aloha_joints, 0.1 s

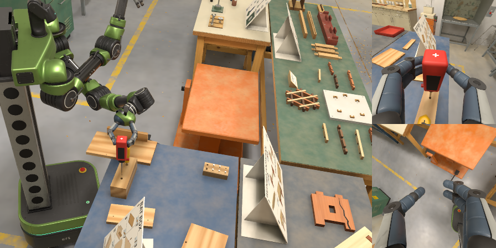R joints -47 93 61 25 -97 135, 545 319 1297, 42 30 -85, 18 -95 -24, 36, tips 0 -27 146, 12 26 147, -12 26 147. L joints -58 61 63 79 -99 46, 298 -512 1062, -29 -90 -32, -95 30 1, 35, tips 0 27 145, 12 -25 146, -12 -26 146. Torso joints 378. Base. Camera 102 -1622 2108, 30 71 -64, 95 -31 9
[-1.010, 1.066, 1.103, 1.382, -1.720, 0.800, 0.28, 0.000, 0.027, 0.145, 0.012, -0.025, 0.146, -0.012, -0.026, 0.146, -0.818, 1.631, 1.059, 0.441, -1.688, 2.365, 0.28, 0.000, -0.027, 0.146, 0.012, 0.026, 0.147, -0.012, 0.026, 0.147, 0.378, 0.000, 0.000, 0.000]

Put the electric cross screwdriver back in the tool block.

[-1.012, 1.053, 1.103, 1.396, -1.722, 0.783, 0.16, 0.000, -0.006, 0.131, 0.012, 0.003, 0.134, -0.012, 0.003, 0.135, -0.819, 1.631, 1.059, 0.441, -1.687, 2.365, 0.28, 0.000, -0.027, 0.146, 0.012, 0.026, 0.147, -0.012, 0.026, 0.147, 0.378, 0.000, 0.000, 0.000]
